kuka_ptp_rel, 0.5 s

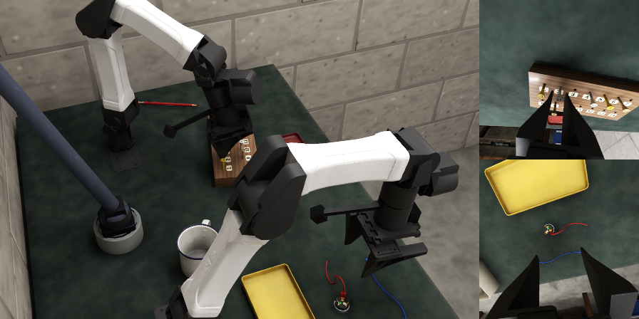R joints 0 28 71 84 91 6, 398 -296 917, -6 -1 -100, 9 100 -2, 75. L joints 40 -2 119 49 97 26, 272 121 861, 26 -7 -96, 24 97 0, 22. Camera -10 -807 1742, 24 69 -68, 94 -34 0

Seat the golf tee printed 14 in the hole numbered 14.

L: PTP_REL {A1 0.00, A2 0.27, A3 -0.24, A4 0.26, A5 -0.08, A6 -0.01}
L: GRIP(5.9)
